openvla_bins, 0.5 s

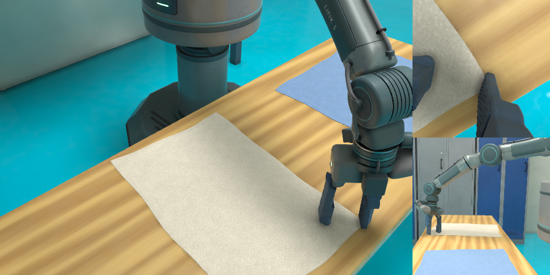R 268 139 742, 8 79 61, 99 1 -15, 50. Camera 585, 0 -78 -62

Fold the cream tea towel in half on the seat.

115 129 131 127 134 121 87
